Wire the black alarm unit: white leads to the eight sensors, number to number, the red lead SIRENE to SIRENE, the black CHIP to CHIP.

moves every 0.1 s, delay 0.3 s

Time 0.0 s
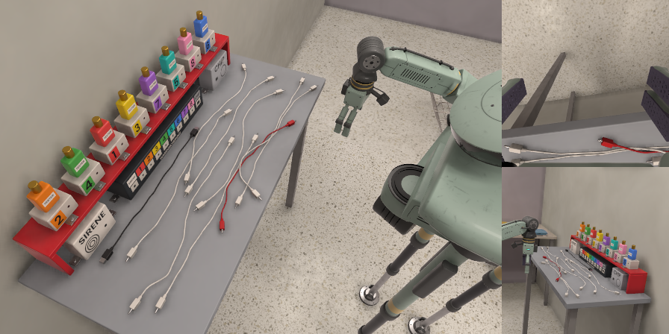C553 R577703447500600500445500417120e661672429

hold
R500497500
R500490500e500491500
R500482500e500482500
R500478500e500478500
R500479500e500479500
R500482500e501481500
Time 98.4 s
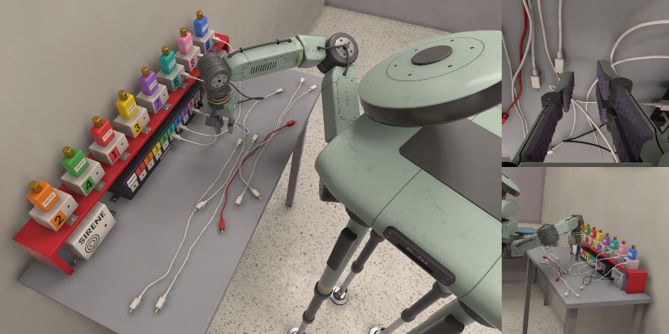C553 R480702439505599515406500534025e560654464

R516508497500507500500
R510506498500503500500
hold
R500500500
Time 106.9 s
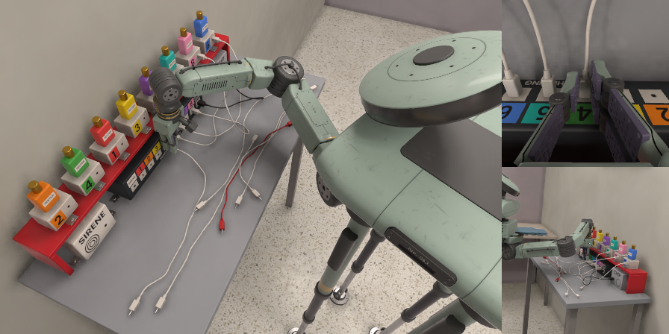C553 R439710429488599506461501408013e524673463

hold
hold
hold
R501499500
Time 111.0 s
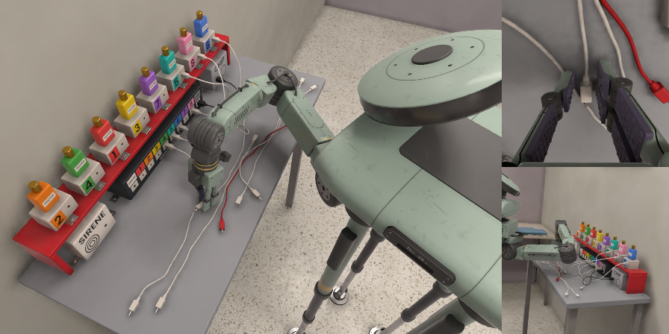C553 R466718383489599489573500431025e520682463

hold
hold
hold
hold
hold
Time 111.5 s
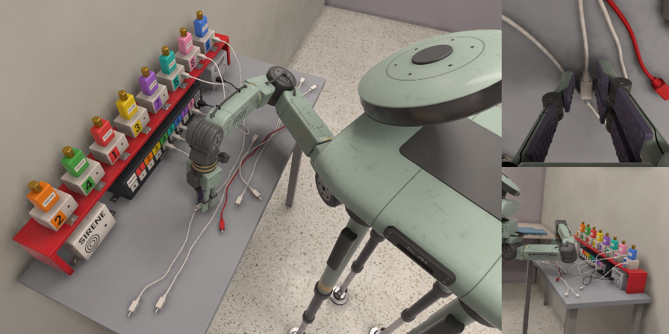C553 R466718383489599489573500431021e520682463

hold
hold
hold
hold
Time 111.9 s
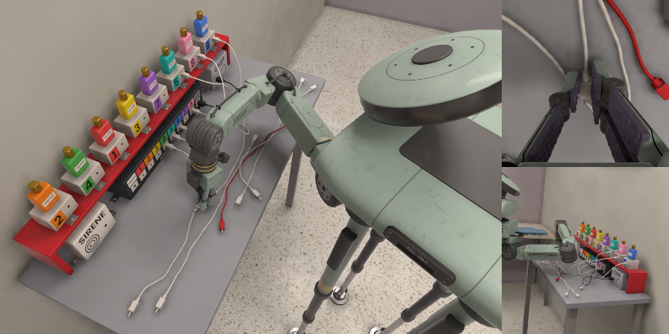C553 R466718383489599489573500431013e520682463

R500492500500501500500
R500484500500504500500
R499480500500510500500
R498482501500515500500
R494484503500518500500
R490486505500519500500e502480495
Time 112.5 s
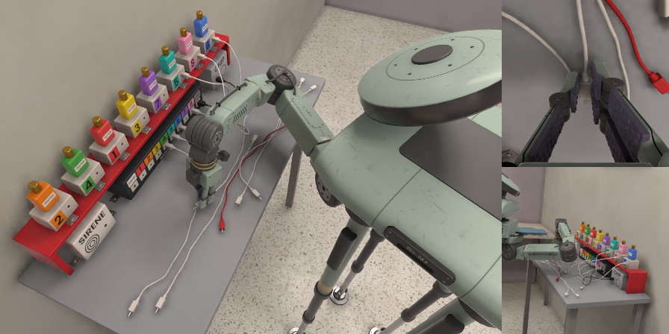C553 R466714383489599489571500429013e520680463

R486490505500519500500
R484492506500519500500
R483494507500519500500
R483496508500519500500
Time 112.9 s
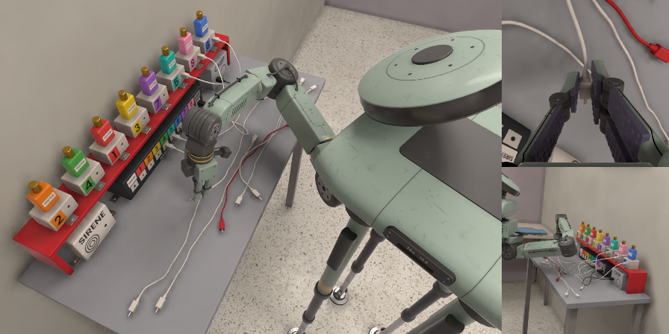C553 R464708384487599492553500415013e520672461

R483498507500518500500
R483499507500518501500e498488494
R483499507500519501500
R483499507500519500500
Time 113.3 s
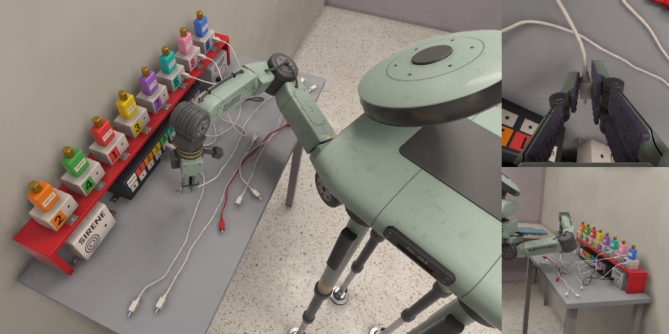C553 R456704387485599496523500403013e519667458

R482500508500519500500
R483501508501519501500
R484503507501519501500
R483505507500518500500
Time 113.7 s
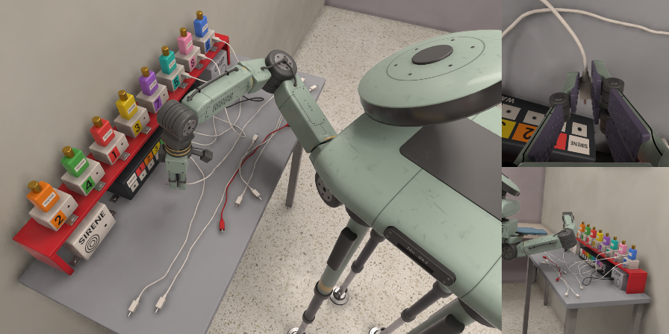C553 R449704390485599501495500400013e517662456

R479511508500514500500e492499494
R477515510500509500500e491503495
R478513510e491505496
R481508508500501501500
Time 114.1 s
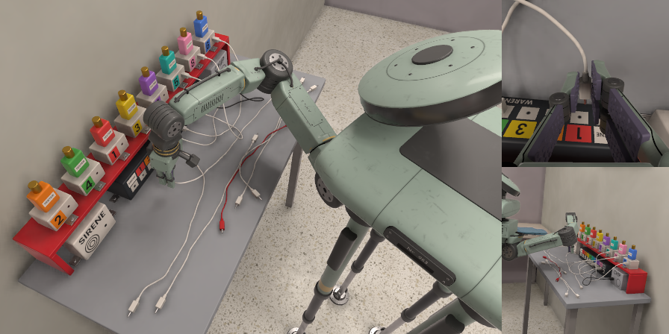C553 R441705393486599505467500405013e514660452

R488503505
hold
hold
hold
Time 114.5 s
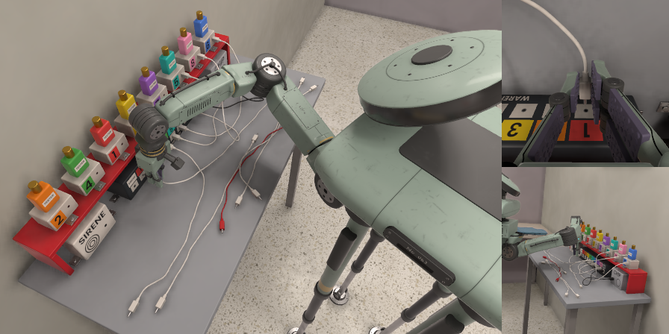C553 R432710398486599506460500408013e510662450

hold
R498500501
R496500501
R495500502
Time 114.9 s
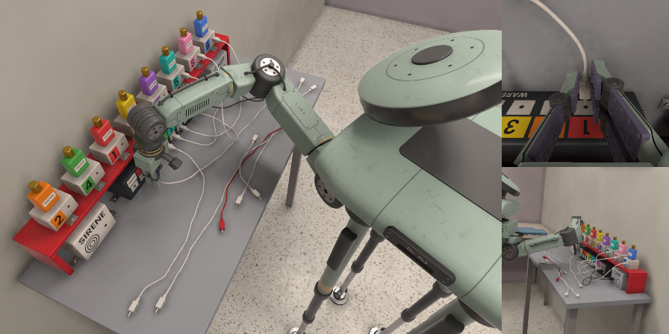C553 R431710398486599507460500408013e509662450

R495500502
R495500503
R494500503
R494500503
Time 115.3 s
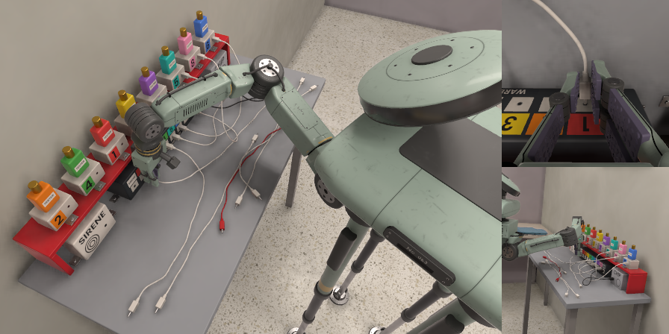C553 R429710399486599507460500408013e509662450

R493500503500500501500
R493500503
R492500504
R490500505
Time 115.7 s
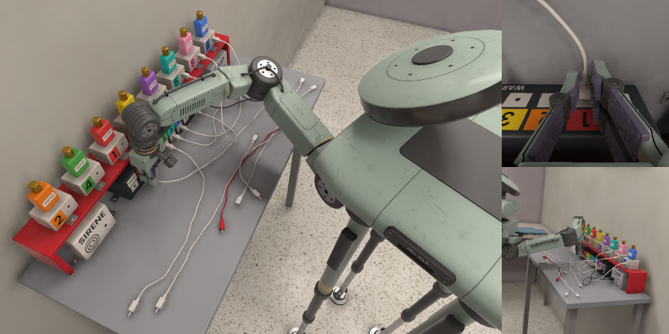C553 R428710399486599506460500408013e507663449

R489500506
hold
hold
R496500502
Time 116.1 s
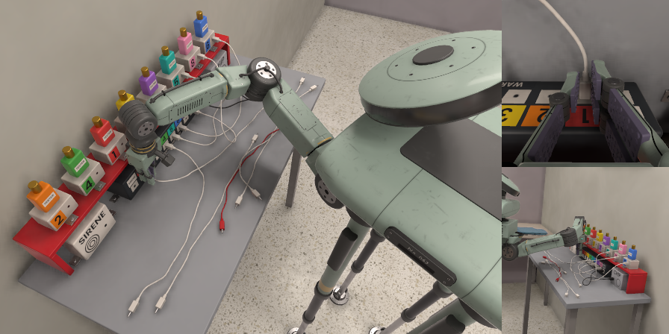C553 R426710400488599506460500408013e506664449

R500501501501501503512
hold
R500500501
R501500499500500500500
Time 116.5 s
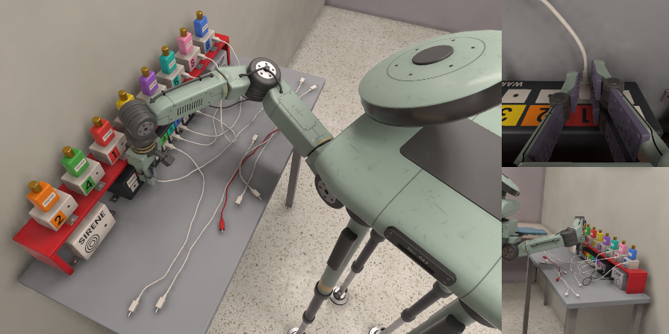C553 R426710400487599506460500408013e506664449

hold
R500500500
R500499500
R503491499
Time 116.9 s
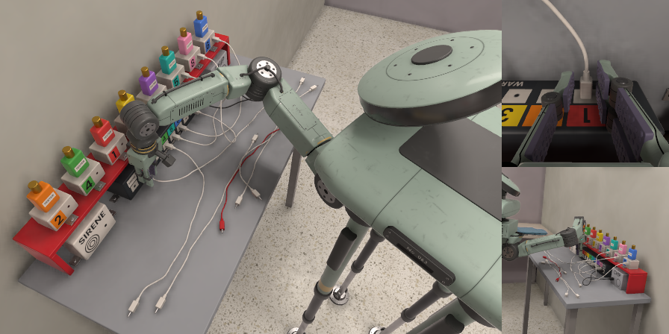C553 R426710400486599506460500408025e507664449

R507484497500499500500e505490499
R511484495500492500500e507491501
R513488494500485500500
R515491494500482500500
R515494494500482500500
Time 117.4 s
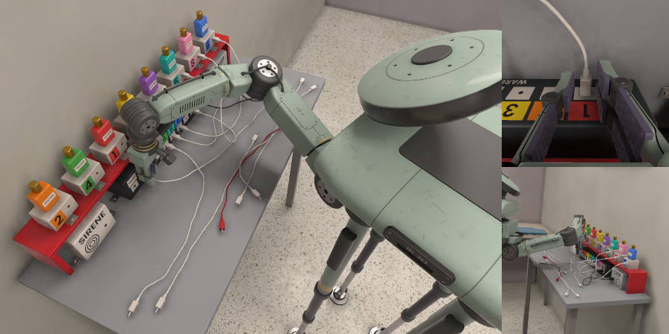C553 R428707399486599506460500408025e508662449

R516495495500481500500
R517496496500481499500
R517497497500481499500e509504508
R517498498500481500500e510504508
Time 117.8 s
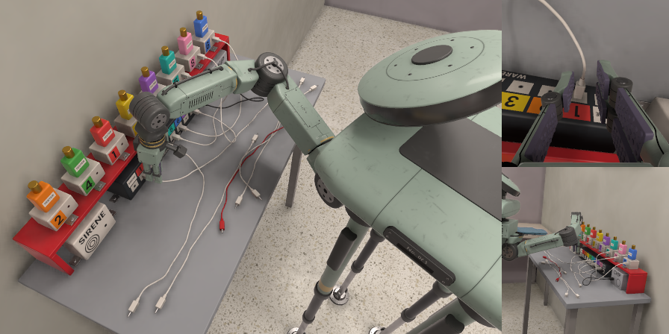C553 R434703396484599503484500401025e511662452

R517498498500481500500e510507509
R517499499500481499500e508509509
R518500499500481499500e508508508
R518500500500482500500
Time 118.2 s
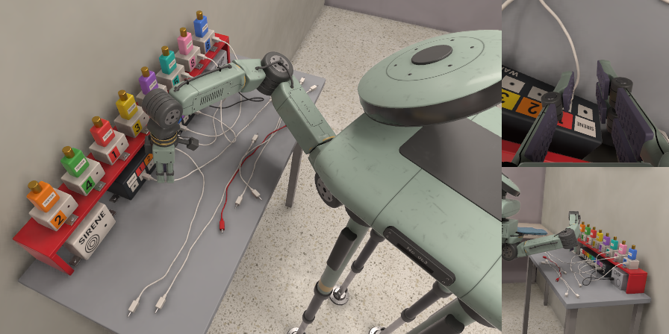C553 R441701395484599498514500401025e516664455

R518500499500481500500
R518500499500481499500
R517500499500481499500
R518500500500481500500e507509506
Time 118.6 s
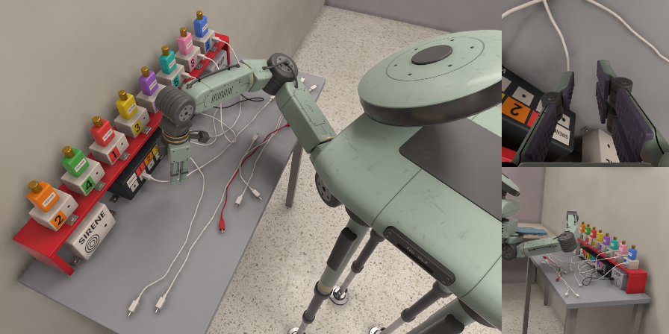C553 R449701395485599494541500409025e520668459

R518500500500481500500e514498506
R518499499500481499500e514494505
R518500499500481499500e509501504
R517500499500481500500e507507505
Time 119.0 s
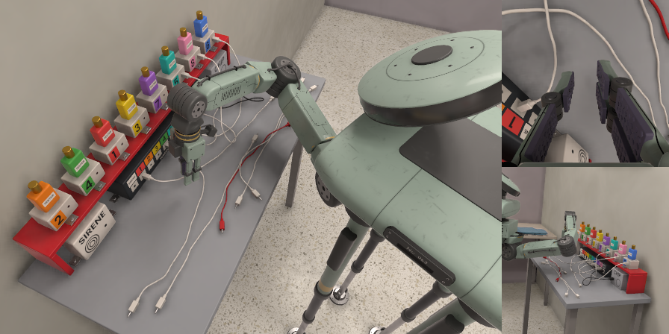C553 R457701394488599490566501425025e522673462

R518500500500481500500e512498504
R518499500500482499500e513495504
R518500499500481499500e507502503
R517500499500481499500e509501504
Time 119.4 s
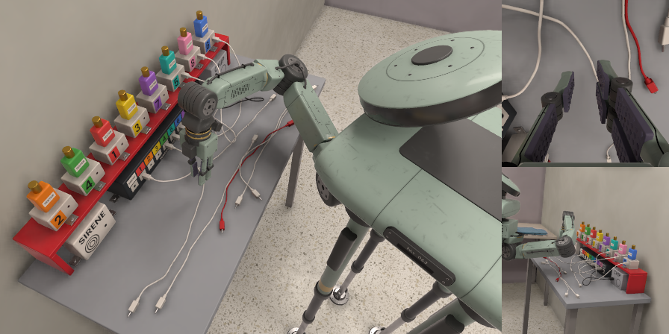C553 R465701394491599487585500447025e527673464

R518500500500481500500e513495503
R518500499500481500500e510499503
R518500499500481499500e506503503
R518500500500481499500e510497502
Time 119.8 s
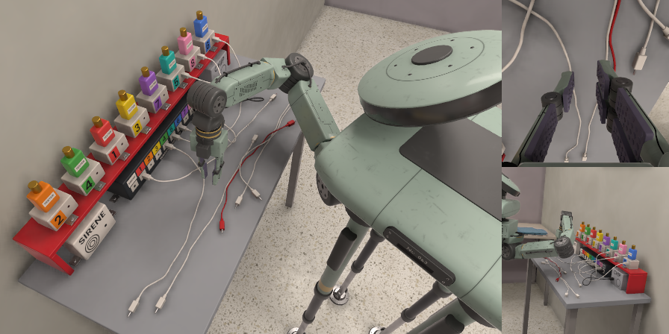C553 R473701394496599485596500473025e532672466

R518500500500481500500e510498502
R518501499500481500500e505503502
R518502500500481499500e509498502
R517503500500481499500e510497502
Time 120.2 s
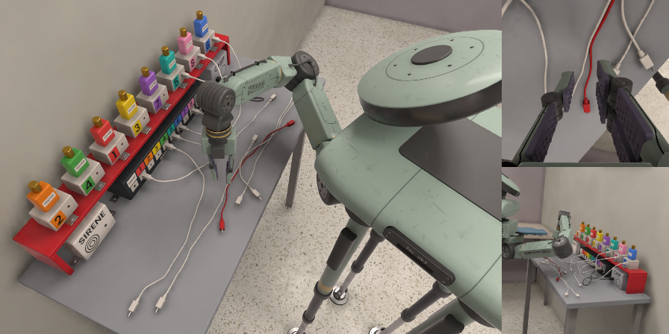C553 R481700394500599484600500501025e537671467

R517503499500481500500e508500502
R517505500500481500526e511496501
R517506500500481499500e508500502
R517507500500482499500e503507503
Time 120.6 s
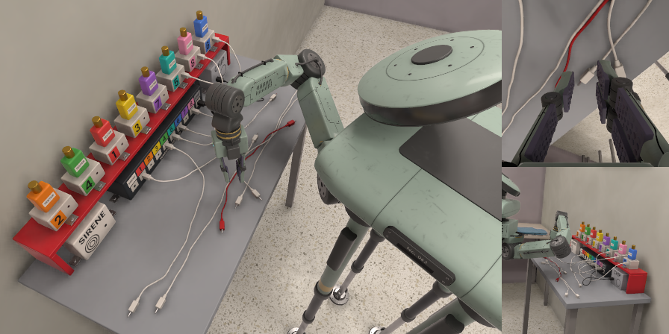C553 R489701394505599485595500530025e540671468

R517509499500487500500e509504503
R517509499500492500500e518495502
R511505500e513494500
R504502500e505498500
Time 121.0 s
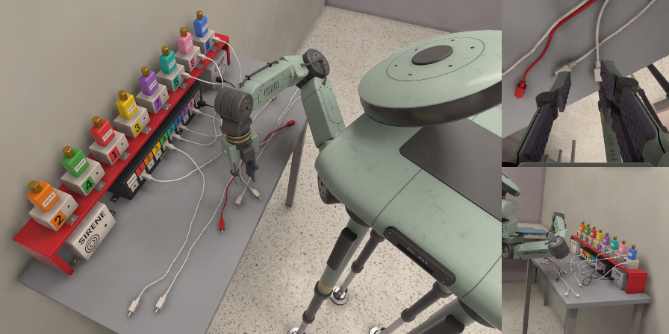C553 R496704393509599487583500556037e544671469

R500501500e500500500
hold
R500500500500500500474
R500506500
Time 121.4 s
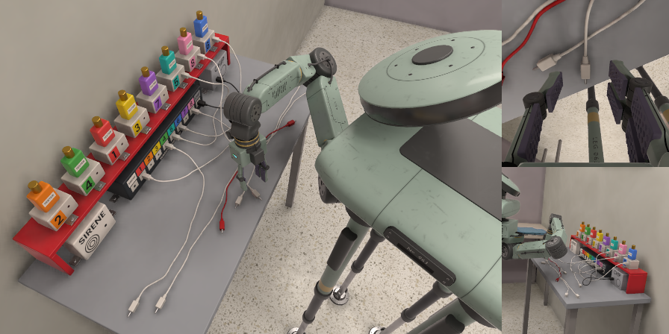C553 R501706393510599488579500562051e549670469

R500513500500499500500
R500519499
R501521499499499500500e502511503
R501519500500499500500e502508502
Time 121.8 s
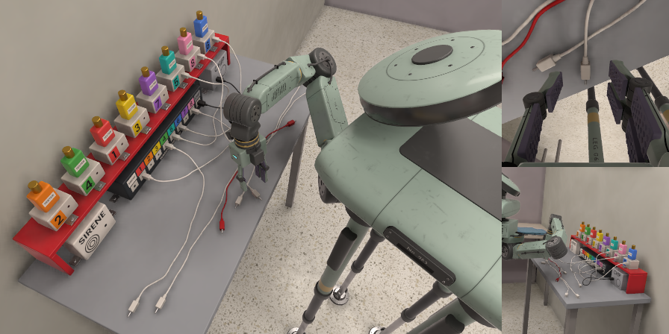C553 R501707393510599488579500562051e548671470

R500513500e500505501
R500507499
R500502500
hold
